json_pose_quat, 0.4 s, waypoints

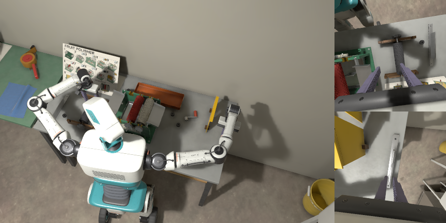R 353 -602 94, -25 5 -97, -20 -98 1, 19. L 445 259 188, 0 0 -100, 15 99 0, 72. Base. Camera -559 -346 1832, 52 6 -85, 15 -99 2
{"right": {"position": [0.353, -0.602, 0.094], "rotation": [0.011, -0.986, 0.102, 0.129], "gripper": 0.019}, "left": {"position": [0.445, 0.259, 0.188], "rotation": [0.001, -0.074, -0.997, 0.001], "gripper": 0.072}, "base": [0.000, 0.000, 0.000]}

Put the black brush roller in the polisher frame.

{"right": {"rotation": [0.010, -0.986, 0.102, 0.130]}, "left": {"position": [0.443, 0.312, 0.128], "rotation": [0.004, -0.073, -0.997, -0.001]}}
